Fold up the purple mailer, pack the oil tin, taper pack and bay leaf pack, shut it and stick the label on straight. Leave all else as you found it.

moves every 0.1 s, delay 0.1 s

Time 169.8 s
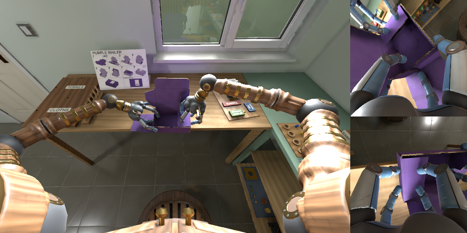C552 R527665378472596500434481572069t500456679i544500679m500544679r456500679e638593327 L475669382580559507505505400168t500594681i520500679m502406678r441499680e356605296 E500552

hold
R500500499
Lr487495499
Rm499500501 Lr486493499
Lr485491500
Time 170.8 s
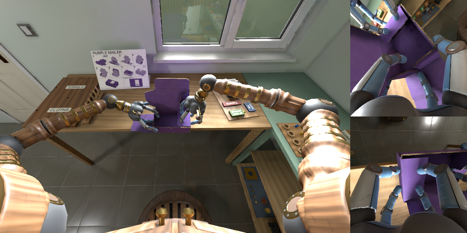C552 R527665378472596501433481572069t500456679i544500679m500544680r456500679e638593328 L475669382580559507506504400166t500594681i520500679m503409677r441495680e356605296 E500552

Rm500499499 Lr482501501
R500500499 Lr483501501
Rm500500499 Lr483501500
hold
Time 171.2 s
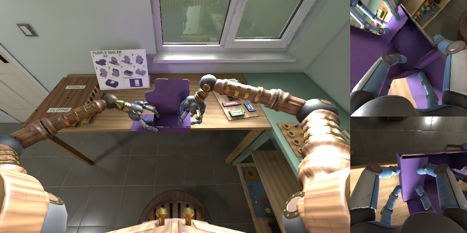C552 R527665378472596501433480572068t500456679i544500679m500543679r456500679e638593327 L475669382580559508506505400161t500594681i520500679m501414678r440498681e356606296 E500552

hold
hold
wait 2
R500503500500500497500t500505500i495500500m500497501r505500500
R499507500500500493500m500496501r506500500
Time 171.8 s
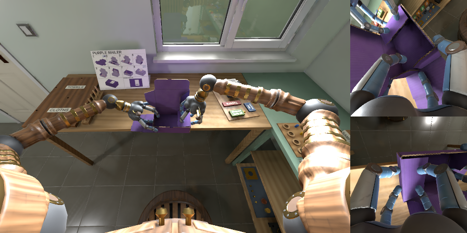C552 R527666378474597501433481572066t500457679i544500679m500543679r457500679e637593328 L475669382580559508506505400160t500594681i520500679m501414679r440498681e356606296 E500552

R498509500500500492500t500501500i494500500m500496500r502500500 L501507498
R498509500499500492500t500498500i494500500m500494500r499500500e483490516
R499509499499500492500i494500500m500494500
R499509499500500492500i494500500m500494500
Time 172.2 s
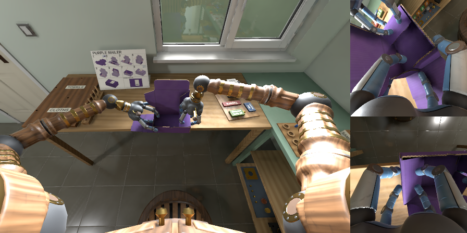C552 R527669378485599500431490572060t500457679i537500679m501537679r458499679e631588334 L475669382580559508506505400160t500594681i520500679m501415679r440498681e356605296 E500552

R500509499500500493500t500502499i498500499m499498499r502501499
R502509499500500495500t500507498i493499497m499493497r510501497
R502509500500500496500m499494497
R502508500500500496500
